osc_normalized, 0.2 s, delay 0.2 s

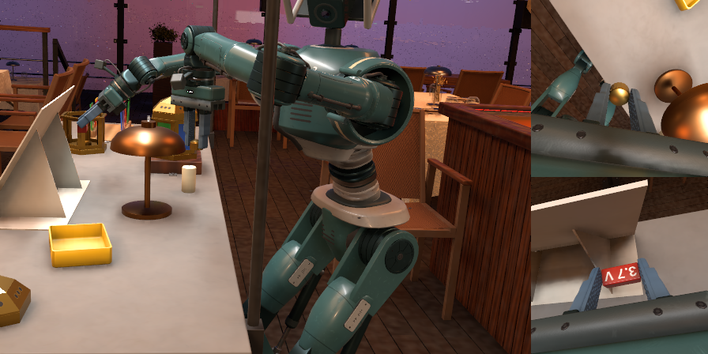R 524 -427 176, 72 -17 -67, -23 -97 0, 51. L 368 47 213, 0 0 -100, 49 -87 0, 27. Base. Camera 816 1340 485, -42 -88 -24, -91 41 6

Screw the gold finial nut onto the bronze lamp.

[0.000, 0.000, 0.000, 0.000, 0.000, 0.000, 0.26, 0.027, -0.087, 0.137, 0.000, -0.015, 0.236, 1.00, 0.000, 0.000, 0.000]
